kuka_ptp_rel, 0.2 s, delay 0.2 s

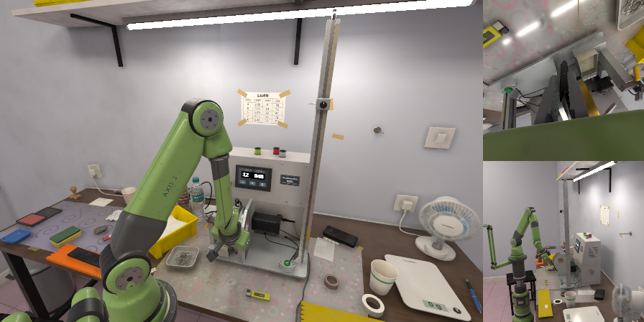R joints -7 30 145 117 31 -161, 304 127 122, 29 41 -87, -62 77 16, 16. Camera 45 -399 666, 45 82 -36, 88 -48 0

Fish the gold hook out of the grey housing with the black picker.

PTP_REL {A1 -0.63, A2 -0.34, A3 -0.08, A4 0.65, A5 -1.12, A6 0.55}
GRIP(0.0)
